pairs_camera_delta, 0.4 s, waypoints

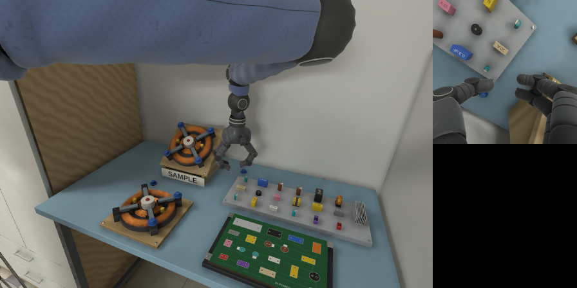R 71 89 970, -2 90 42, -99 5 -16, 40, tips 0 -32 159, 15 30 160, -15 30 160. Base. Camera 583, 1 -90 -44

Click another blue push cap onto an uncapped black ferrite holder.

position x=+39 y=-15 z=+84 rotation rx=+0.2 ry=+1.8 rz=+0.3 grip=+1 thumb thumb_x=+0 thumb_y=+0 thumb_z=+0 index index_x=+0 index_y=+0 index_z=+0 middle middle_x=+0 middle_y=+0 middle_z=+0 | base forward=+0 left=+0 turn_left=+0.0
